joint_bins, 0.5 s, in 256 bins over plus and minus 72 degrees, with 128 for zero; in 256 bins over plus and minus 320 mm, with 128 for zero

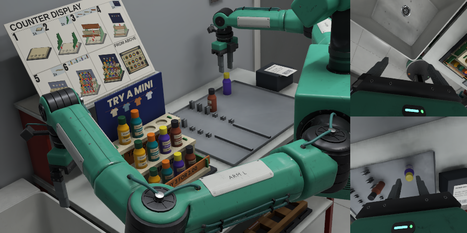R joints 90 80 -92 71 91 -88 19, 526 -718 123, 0 0 -100, -47 -88 0, 41. L joints 98 53 -84 92 -84 103 -140, 617 342 260, 0 0 -100, 0 -100 0, 110. Torso joints 637. Base. Camera 35 1181 939, 32 -83 -46, -94 -32 -8

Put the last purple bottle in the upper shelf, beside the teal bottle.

125 128 127 128 129 132 128 95 128 128 128 128 128 128 128 255 128 128 128 128
